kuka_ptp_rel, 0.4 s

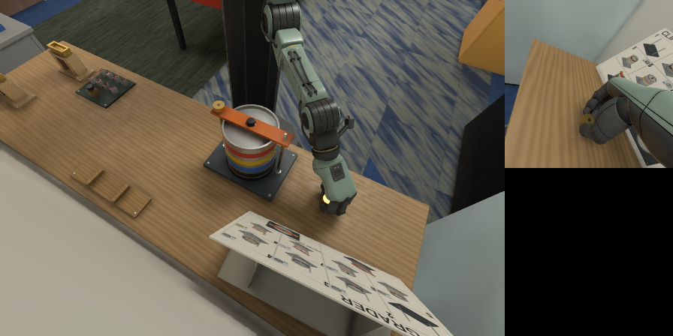R joints 1 12 79 9 -55 -15, 662 35 21, 0 0 -100, 98 19 0, 21, tips 20 36 148, 28 75 150, 5 78 150, -16 71 146. Torso joints 756. Base. Camera 868 -249 656, -48 12 -87, 23 97 0

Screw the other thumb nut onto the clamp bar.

PTP_REL {A1 0.00, A2 -0.07, A3 4.39, A4 -0.42, A5 -4.27, A6 0.77}
GRIP(6.3)
